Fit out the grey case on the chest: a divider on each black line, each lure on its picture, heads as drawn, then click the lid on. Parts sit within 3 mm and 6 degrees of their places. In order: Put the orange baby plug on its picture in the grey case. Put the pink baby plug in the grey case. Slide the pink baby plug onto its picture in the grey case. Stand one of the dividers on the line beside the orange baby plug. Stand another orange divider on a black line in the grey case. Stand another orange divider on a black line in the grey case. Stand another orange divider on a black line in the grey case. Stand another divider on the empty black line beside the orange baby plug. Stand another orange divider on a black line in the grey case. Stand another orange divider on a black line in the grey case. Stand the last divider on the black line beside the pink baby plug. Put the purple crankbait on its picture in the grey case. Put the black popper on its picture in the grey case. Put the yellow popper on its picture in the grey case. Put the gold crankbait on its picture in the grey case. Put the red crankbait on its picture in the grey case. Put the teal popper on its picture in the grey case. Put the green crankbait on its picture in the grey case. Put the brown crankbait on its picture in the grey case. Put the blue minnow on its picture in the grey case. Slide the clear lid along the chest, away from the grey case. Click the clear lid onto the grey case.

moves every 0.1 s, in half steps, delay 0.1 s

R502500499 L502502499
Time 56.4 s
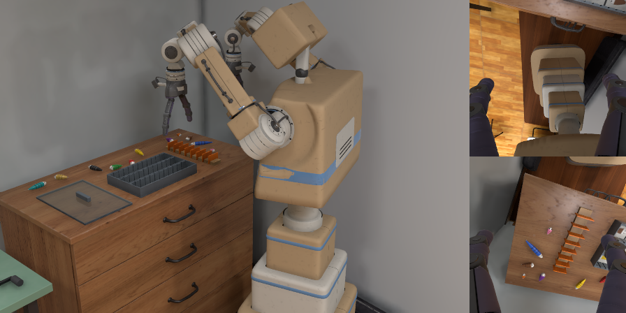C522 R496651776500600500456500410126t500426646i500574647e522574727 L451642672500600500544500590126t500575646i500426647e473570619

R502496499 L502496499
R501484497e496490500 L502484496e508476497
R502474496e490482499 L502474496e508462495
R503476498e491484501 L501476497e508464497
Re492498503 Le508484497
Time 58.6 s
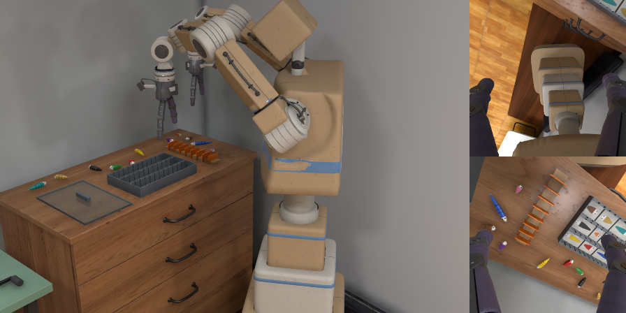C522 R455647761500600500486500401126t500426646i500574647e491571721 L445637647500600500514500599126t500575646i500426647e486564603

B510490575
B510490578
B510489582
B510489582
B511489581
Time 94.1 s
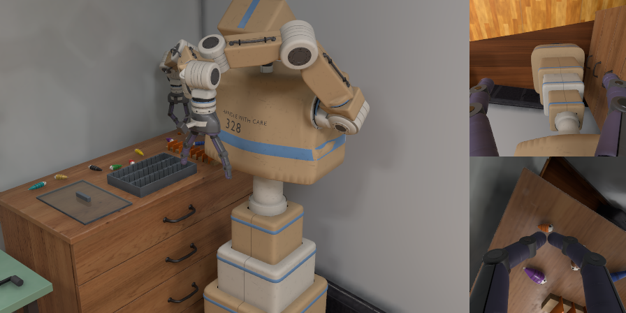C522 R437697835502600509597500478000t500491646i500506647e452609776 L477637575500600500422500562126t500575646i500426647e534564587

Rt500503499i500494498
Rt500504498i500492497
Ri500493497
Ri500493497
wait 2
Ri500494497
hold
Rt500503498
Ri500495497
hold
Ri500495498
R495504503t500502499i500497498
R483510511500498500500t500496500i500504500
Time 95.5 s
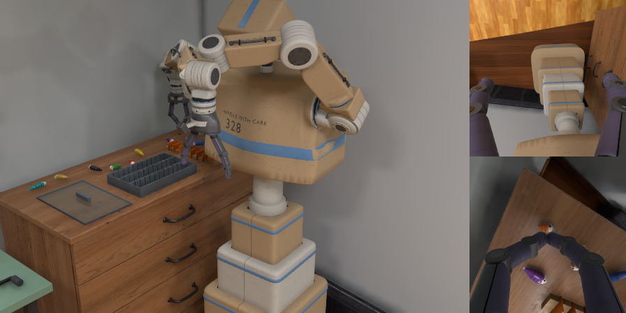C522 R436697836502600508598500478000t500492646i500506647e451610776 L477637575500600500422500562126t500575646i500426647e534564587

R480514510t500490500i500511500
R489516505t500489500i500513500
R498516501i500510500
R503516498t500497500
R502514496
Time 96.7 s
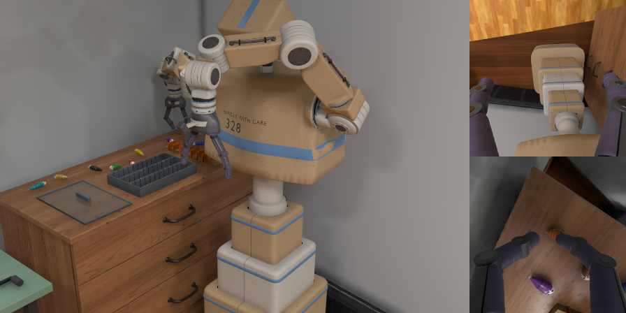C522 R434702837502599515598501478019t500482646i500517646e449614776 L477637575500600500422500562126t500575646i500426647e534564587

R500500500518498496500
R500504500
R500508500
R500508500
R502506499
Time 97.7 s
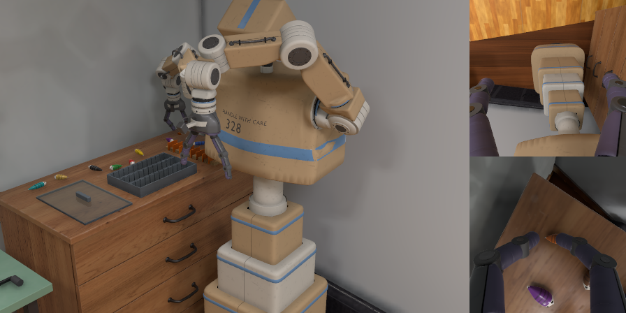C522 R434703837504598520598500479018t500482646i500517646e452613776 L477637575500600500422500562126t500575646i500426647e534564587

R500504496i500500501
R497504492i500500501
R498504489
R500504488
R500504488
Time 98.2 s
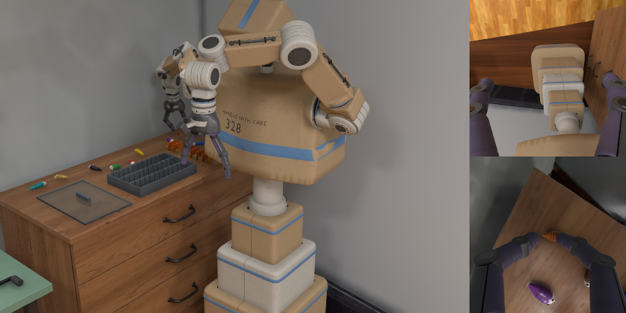C522 R433703835504598520598500479019t500482646i500518647e454611777 L477637575500600500422500562126t500575646i500426647e534564587

R498504489
R498504489i500499500
R500504488
R501504490
R499504491
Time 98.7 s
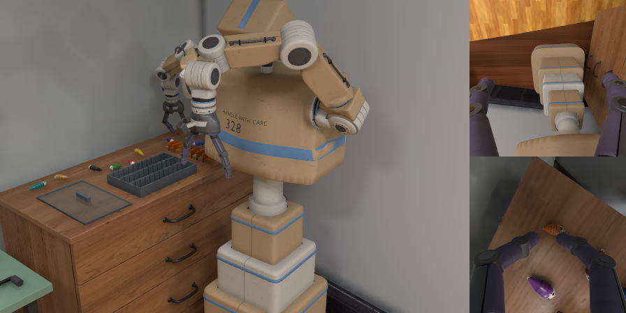C522 R433704832504598520598500479019t500482646i500518647e456610777 L477637575500600500422500562126t500575646i500426647e534564587

R500500493
R502492499
R503486501
R504480500
R517470501
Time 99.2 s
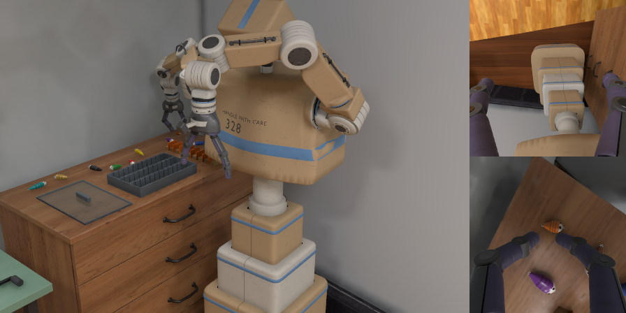C522 R433700832504598520598500479018t500482646i500517647e457607776 L477637575500600500422500562126t500575646i500426647e534564587

R527466505
R521478503
hold
hold
hold
R483518511500508500500
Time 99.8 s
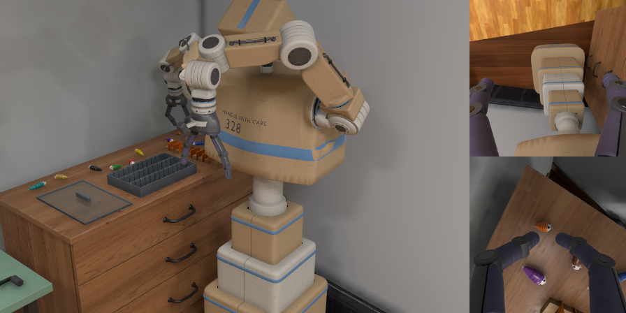C522 R436696832504598520598500479018t500482646i500517647e460604776 L477637575500600500422500562126t500575646i500426647e534564587

R466532521501514502500
R473530517
R492522505
R502516499
R503512498
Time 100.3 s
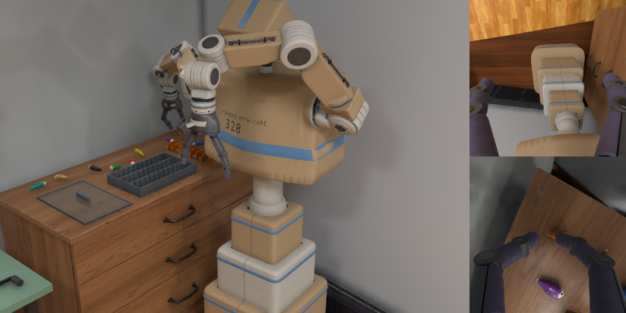C522 R431702835505598520596501473018t500482646i500517647e452612776 L477637575500600500422500562126t500575646i500426647e534564587

R502506496
R500504493i500501500
R500506493
R499506491
R499504491i500503501
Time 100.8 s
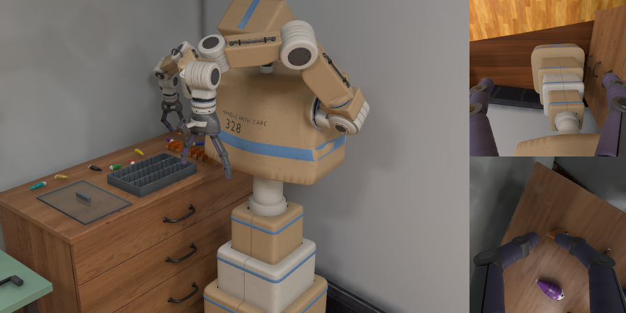C522 R431703834505598520596501473017t500482646i500515646e453611776 L477637575500600500422500562126t500575646i500426647e534564587

R499504491
R499504491
R500502493
R501500494
R501494497
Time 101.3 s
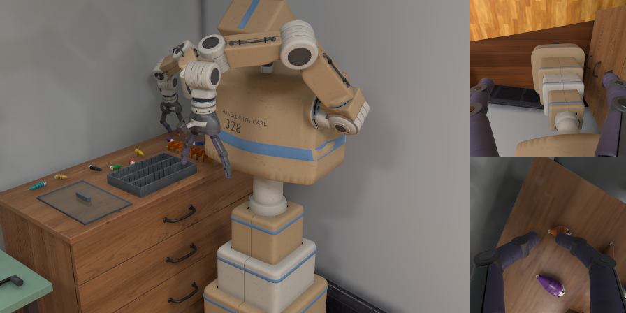C522 R430704832505598520596501473018t500482646i500517646e454610776 L477637575500600500422500562126t500575646i500426647e534564587

R502486499
R504480500i500499500
R517470501
R530466502e529478501
R524478501
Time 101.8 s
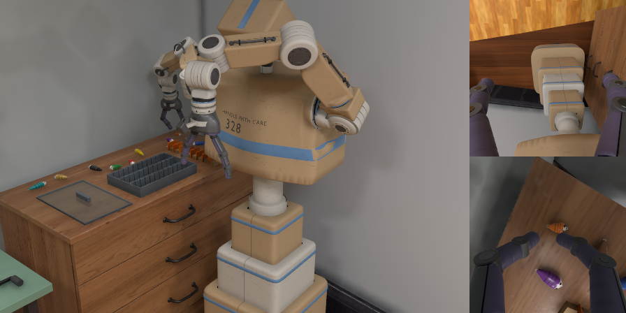C522 R433697832505598520596501473019t500482646i500517647e458605776 L477637575500600500422500562126t500575646i500426647e534564587

hold
R502500499
hold
R503502501497502499500t500494501i500507500
R505504504489508502500t500493501
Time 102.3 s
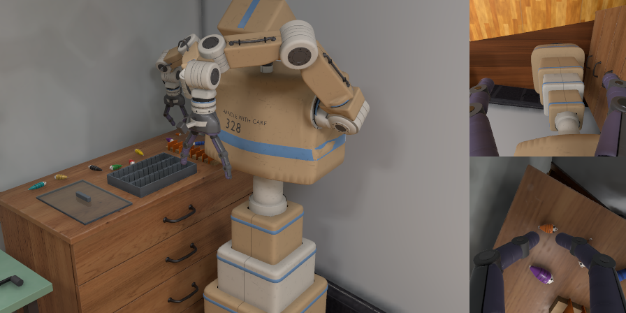C522 R434696832505598519596500473020t500481646i500518647e458605776 L477637575500600500422500562126t500575646i500426647e534564587

R503502508482512504500
R501498506486508504500t500497500
hold
Ri500501500
hold
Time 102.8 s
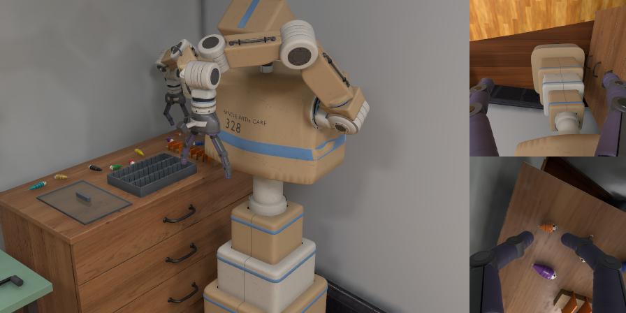C522 R435696833503599510595500467032t500475646i500524647e452609776 L477637575500600500422500562126t500575646i500426647e534564587

R502506499500502500500
R502526499500504500500
R502546499500506500500
R502544499500506500500
R500534500
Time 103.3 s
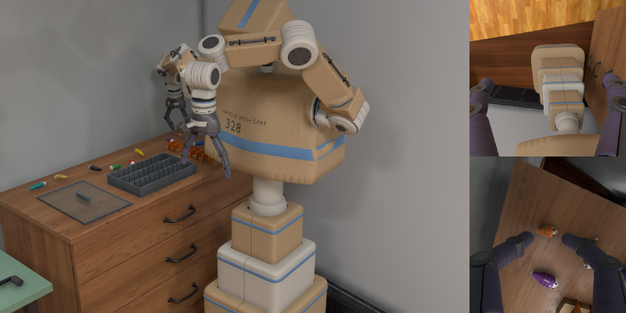C522 R434703833504599509593500464033t500475646i500524647e450615776 L477637575500600500422500562126t500575646i500426647e534564587

R502522499
R502514499
hold
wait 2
R502502499t500506500i500495500
hold
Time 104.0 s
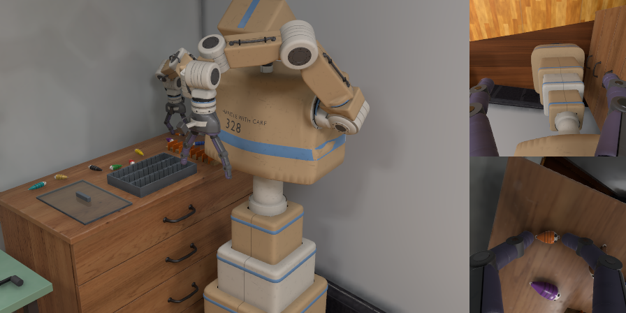C522 R434707833504599510593500463033t500475646i500525647e450618776 L477637575500600500422500562126t500575646i500426647e534564587

Ri500495500
Rt500506500i500495500
Rt500506500i500495500
Rt500502499i500498499
Ri500496498
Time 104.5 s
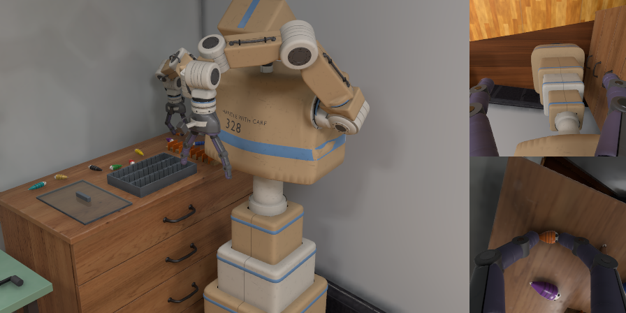C522 R434707833504599510593500463021t500482647i500520647e450618776 L477637575500600500422500562126t500575646i500426647e534564587

hold
Rt500502499
hold
hold
R502494499
R502484499
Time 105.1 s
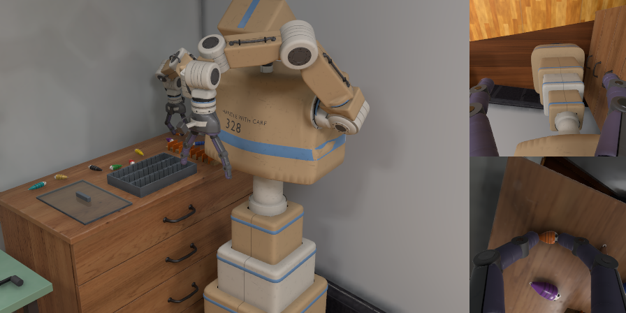C522 R434706833504599510593500463021t500481646i500519646e450617776 L477637575500600500422500562126t500575646i500426647e534564587

R503468501
R503454501
R503444498
R502442499
R502466499
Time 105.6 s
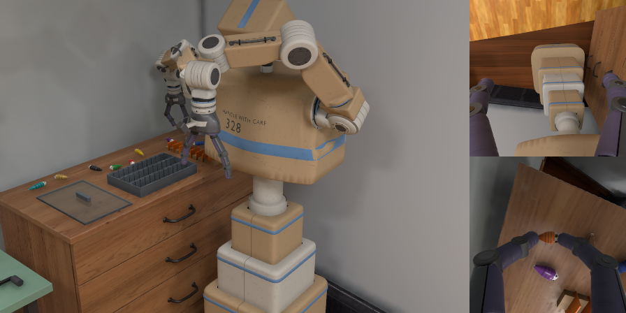C522 R434693833504599510593500463021t500481646i500519646e452608776 L477637575500600500422500562126t500575646i500426647e534564587

R502490499
hold
hold
B500501500
B500508499
B501521497
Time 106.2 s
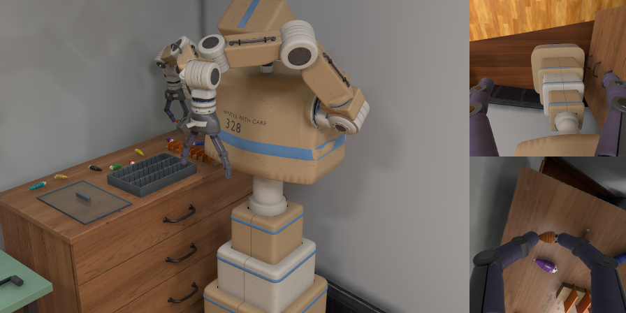C522 R435692833504599510593500463021t500481646i500519646e453607775 L477637575500600500422500562126t500575646i500426647e535564586

B501535495
B501547493
B502555492
B502557491
B502556492
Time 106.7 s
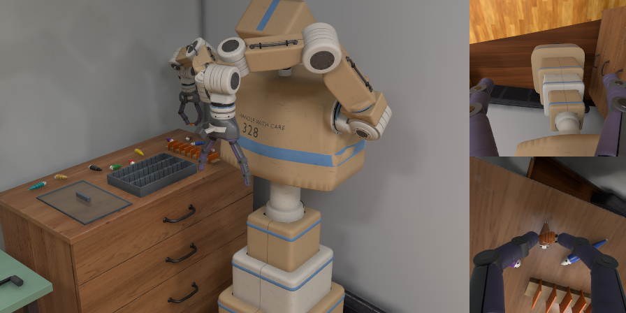C522 R459692818504599510592500461021t500481646i500519646e475606760 L495637559500600500424500564126t500575646i500426647e552564569

B502550493
B502539494
B501525496
hold
hold
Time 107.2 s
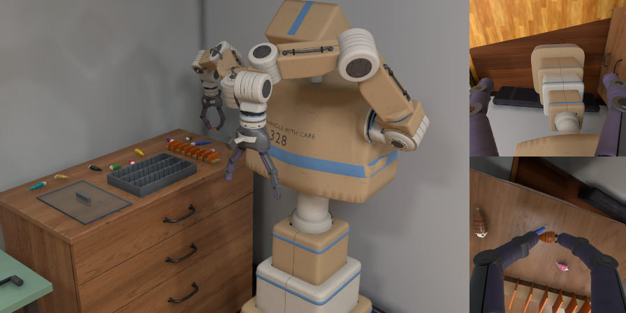C522 R476692807504599510591500459021t500481646i500519646e490607749 L506637547500600500425500566126t500575646i500426647e564564557

hold
hold
hold
hold
hold
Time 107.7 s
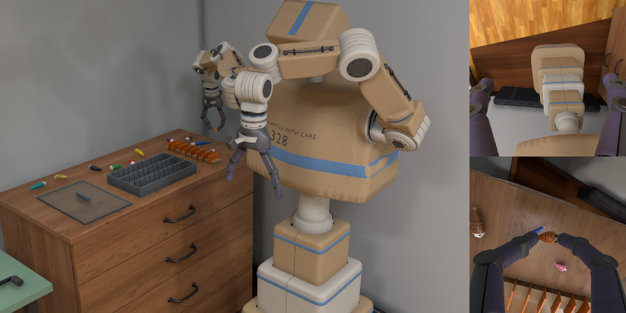C522 R475692807504599509591500459021t500481646i500519646e490607750 L506637548500600500425500566126t500575646i500426647e564564558

R489496479500514500500
R476492454500528500500
R463490433500542500500
R453492418500552500500
R448494410500558500500e503472493
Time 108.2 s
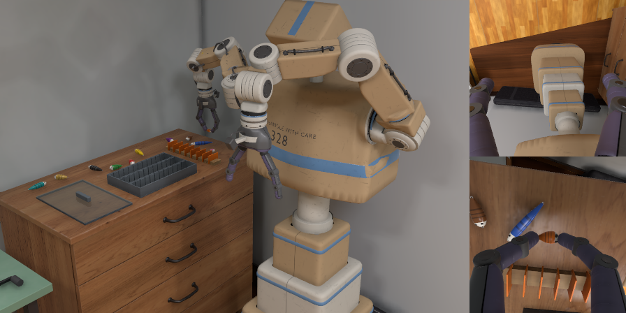C522 R467690794507599508575500434021t500481646i500519646e495602749 L506637548500600500425500566126t500575646i500426647e564564558

R445498405498562501500e487468491
R442502397498566501500e476476492
R445502400498564501500e471482492
R443504399498566501500e464488492
R444506403498564501500e459492491
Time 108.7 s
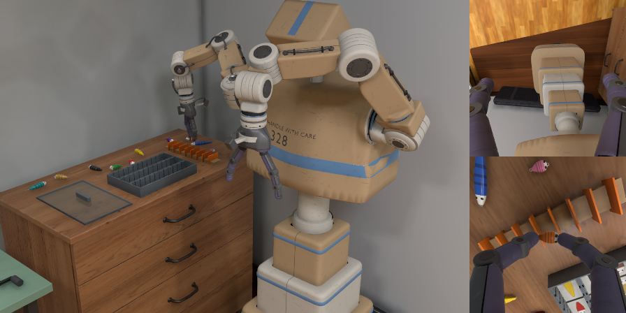C522 R451690767510599504525501403021t500481646i500519646e489596747 L506637548500600500425500566126t500575646i500426647e564564558

R443508401498564501500e457502492
R446508402498564501500e457506492
R445510400498566501500e451510490
R447512404498564501500e449510487
R448514410498560501500e451512486
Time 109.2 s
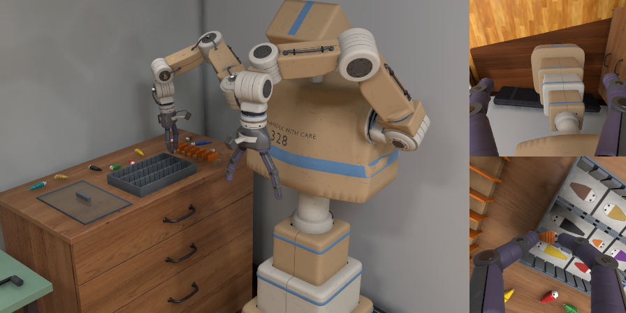C522 R434692738510599497461501408021t500481646i500519646e476597744 L506637548500600500425500566126t500575646i500426647e564564558

R453516418498556501500
R464516435498544501500
R476516454498530501500
R490510476498516501500
R499504494
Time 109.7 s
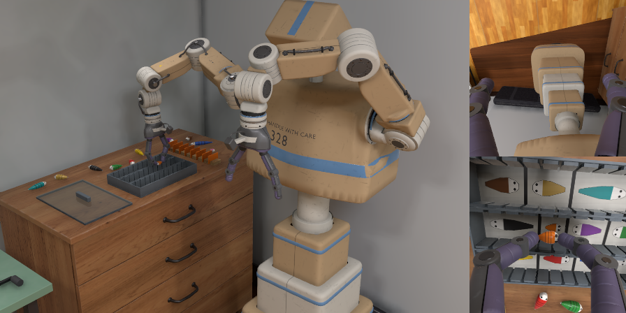C522 R426696724509599494436501424021t500481646i500519646e467602742 L506637548500600500425500566126t500575646i500426647e564564558

hold
R503500501
R503502501500502500500
R501520502500504500500
R499536503499506503500
R499540503
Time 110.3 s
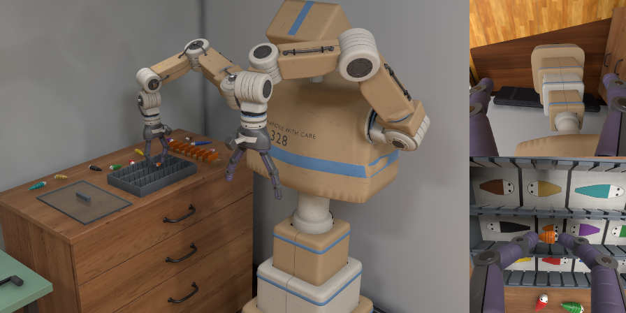C522 R426700725508599493433500425021t500481646i500519646e466604741 L506637548500600500425500566126t500575646i500426647e564564558

R501534502500502500500
R501524502
R501514502
R503508501
hold
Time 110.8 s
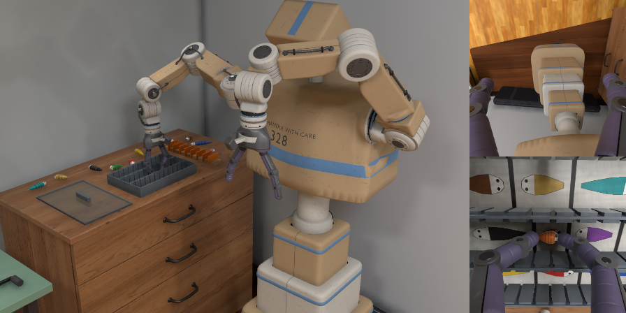C522 R426705725508599493433500426021t500481646i500519646e464606741 L506637548500600500425500566126t500575646i500426647e564564558

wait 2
Rt500501500i500499500
Rt500501500i500499500
Rt500498500i500502500
Rt500497500i500503500
hold
Rt500498500i500501500
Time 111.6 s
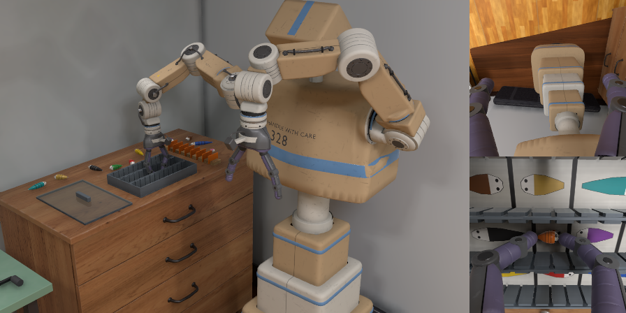C522 R426706725508599493433500426027t500478646i500522647e464606741 L506637548500600500425500566126t500575646i500426647e564564558

R503496501
R503488501t500499500
R503476501
R503462501500502500500
R511460510501494502500
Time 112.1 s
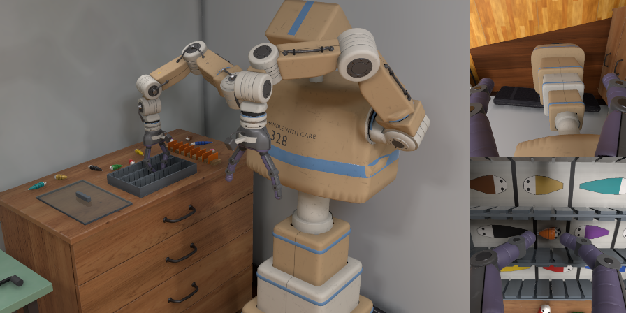C522 R426700725508599493432500426028t500477646i500522647e466604741 L506637548500600500425500566126t500575646i500426647e564564558

R527468528501480502500
R545480552501464502500
R559486572502450503500e560470517
R572488585500442504500e571468515
R578490590500438504500e572466509
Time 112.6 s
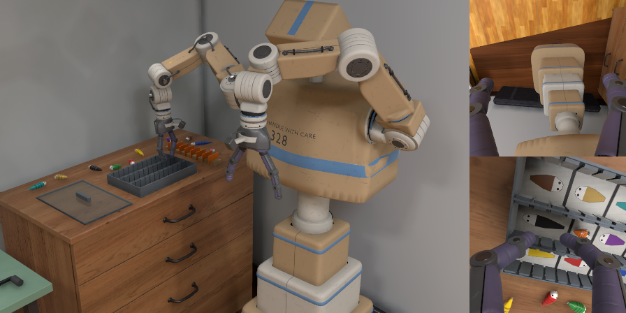C522 R438694740507600497463499407028t500477646i500522647e480596745 L506637548500600500425500566126t500575646i500426647e564564558

R581492595502434503500e570468506
R581496595500432504500
R579500597500434504500
R578502595500434504500
R579504592500434504500
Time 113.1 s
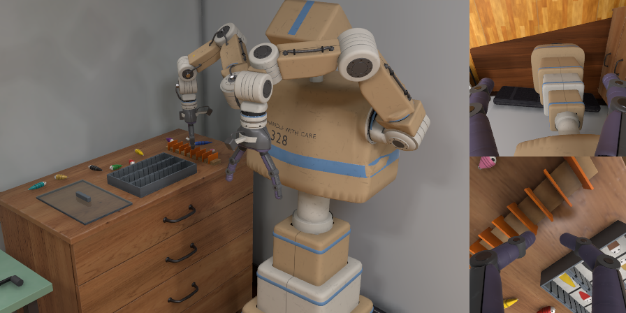C522 R462693769503600500530499405028t500477646i500522647e496589745 L506637548500600500425500566126t500575646i500426647e564564557

R574506588500438504500e518490496
R560510573500448504500e504500500
R546514554499462503500
R529514531501476502500
R513508513
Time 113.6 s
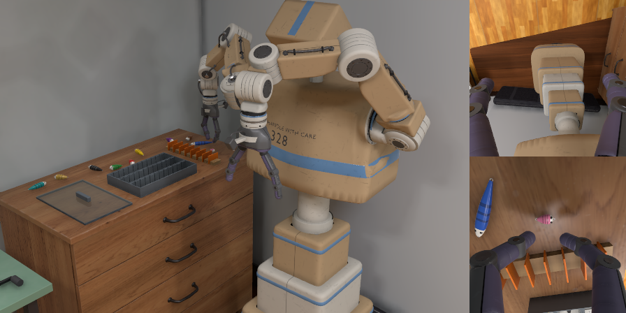C522 R474696784500600499562499422028t500477646i500522647e499591746 L506637548500600500425500566126t500575646i500426647e564564558

hold
R502500499500500500500
hold
hold
R499528498500502500500t500498500i500502500
R496552498
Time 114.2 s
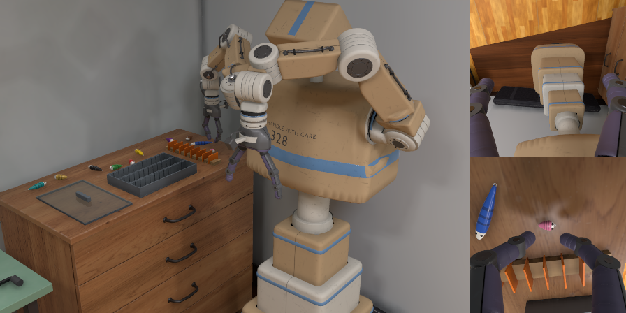C522 R474698784500600500562500422029t500477646i500522647e498592747 L506637548500600500425500566126t500575646i500426647e564564558

R494548499
R499532498
R502522499
R502514499
R502508499
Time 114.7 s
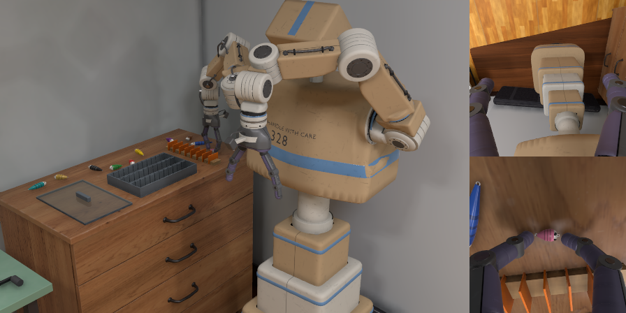C522 R473707784500600499562500422032t500475646i500524647e497599749 L506637548500600500425500566126t500575646i500426647e564564558

hold
hold
Rt500505500i500495500
hold
Rt500505500i500495500
Rt500505500i500495500
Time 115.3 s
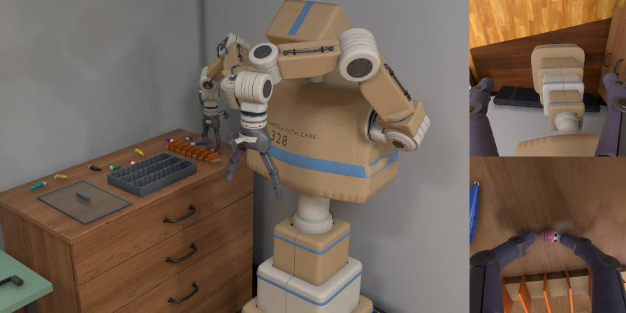C522 R473707784500600500562500422025t500479646i500520647e497599749 L506637548500600500425500566126t500575646i500426647e564564558

Rt500505500i500495500
Rt500502499i500498499
R502502499t500502499i500497499
hold
Rt500503499i500496499
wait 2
R502494499
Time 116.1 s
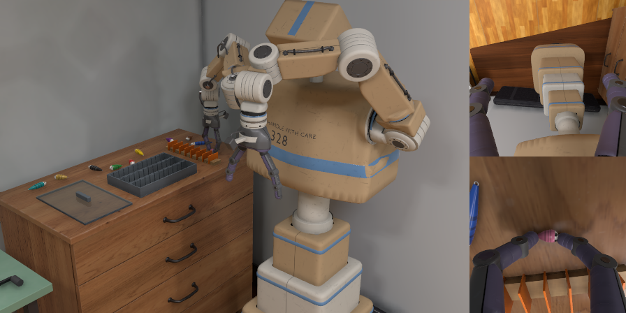C522 R473707784500600500562500422021t500481646i500519647e497599749 L506637548500600500425500566126t500575646i500426647e564564558

R502486499
R503470501
R497456499500502500500
R479450485500510500500
R456458468500518500500
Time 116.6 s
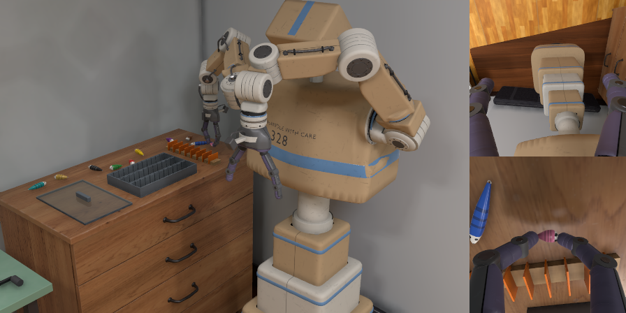C522 R471698783500600500560500420021t500481646i500519647e497592746 L506637548500600500425500566126t500575646i500426647e564564558

R437476452500528500500
R422492436500534500500
R414500424500538500500
R415502417500542500500
R420502411498542501500
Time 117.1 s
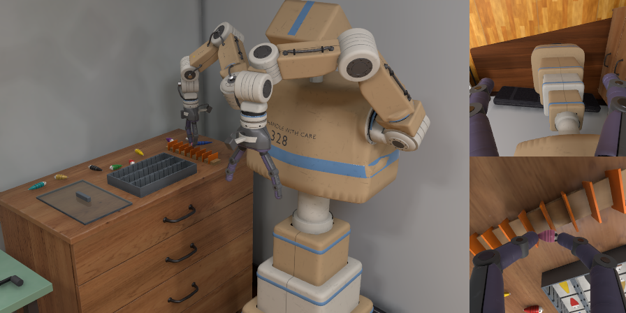C522 R450694765501600501531500405021t500481646i500519647e489590745 L506637548500600500425500566126t500575646i500426647e564564558

R424500406498542501500
R433498405500542500500e461518498
R439498403500542500500
R443498399498542501500
R451498399498542501500
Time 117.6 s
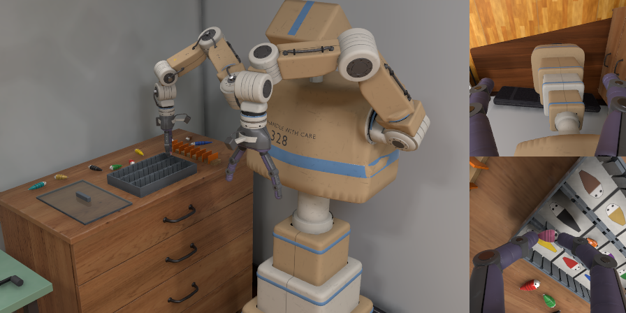C522 R430693736500600500488500401021t500481646i500519647e476594743 L506637548500600500425500566126t500575646i500426647e564564558

R457500397500542500500
R463502396500542500500
R469504394498542501500
R477504399498542501500
R483504405500540500500e442524468
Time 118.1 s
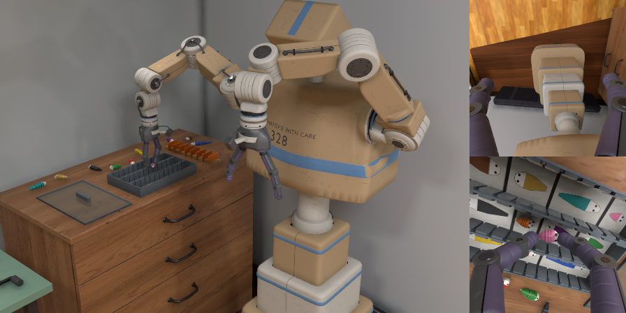C522 R421694710500600500454500411021t500481646i500519647e460601737 L506637548500600500425500566126t500575646i500426647e564564558

R489506415500536500500e447514465
R495510432498528501500e459510469
R500512451498520501500e473504477
R501508476498510501500
hold
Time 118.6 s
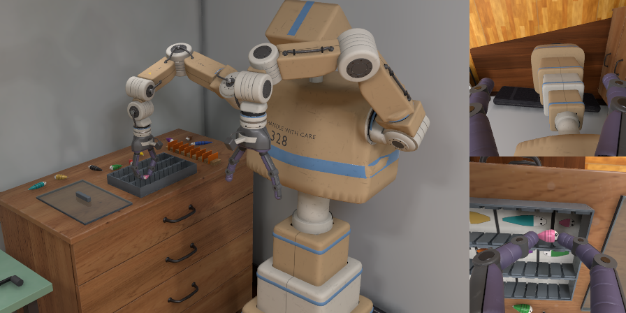C522 R419696694500600500435500424021t500481646i500519647e450604730 L506637548500600500425500566126t500575646i500426647e564564558

hold
hold
R504520502500502500500
R504538502
R501540502500502500500
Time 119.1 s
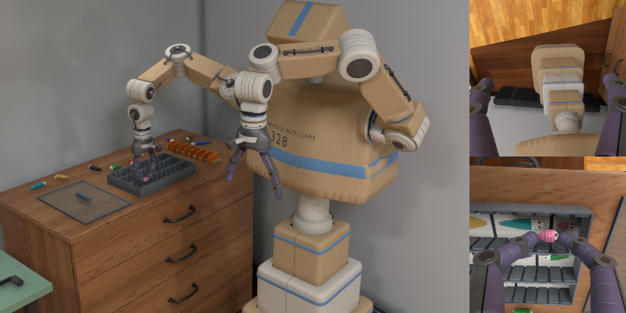C522 R419700694500600500434500425021t500481646i500519647e449605730 L506637548500600500425500566126t500575646i500426647e564564558

R501534502
R503524501
R503514501501500502500
R503506501
R503504501
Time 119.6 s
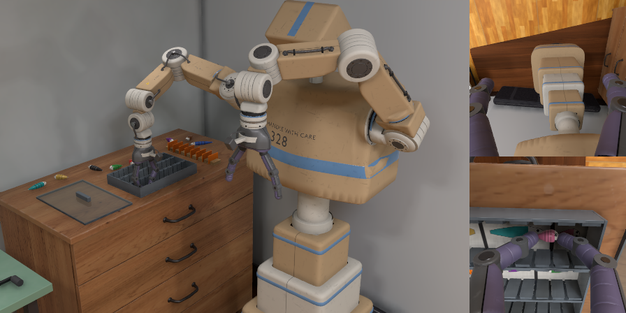C522 R419706694500600500434500425021t500481646i500519647e448607729 L506637548500600500425500566126t500575646i500426647e564564558

hold
R503502501
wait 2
Rt500502500
Rt500501500i500499500
Rt500499500i500501500
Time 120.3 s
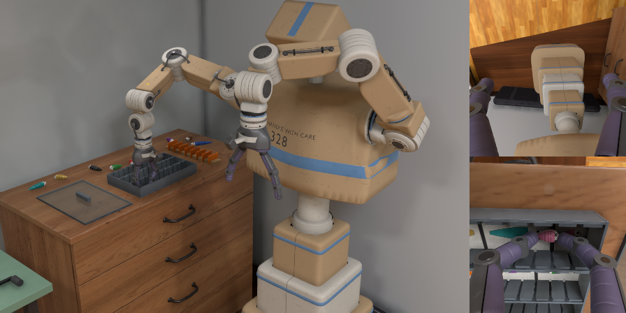C522 R419706694500600500434500425022t500481646i500519647e448608729 L506637548500600500425500566126t500575646i500426647e564564558

Rt500497500i500504500
Rt500497500
hold
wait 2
R503500501
R503492501
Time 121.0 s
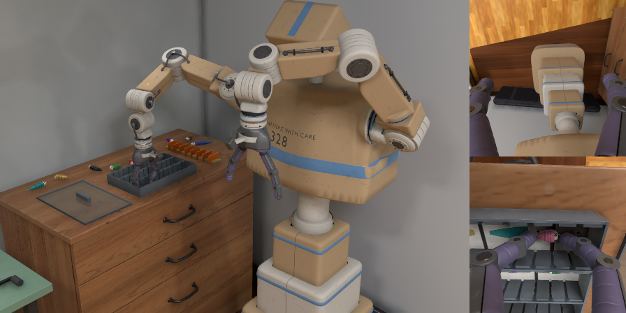C522 R419706694500600500434500425028t500477646i500522647e448607729 L506637548500600500425500566126t500575646i500426647e564564558

R503482501
R503468501
R502456499
R503456501
R503464501
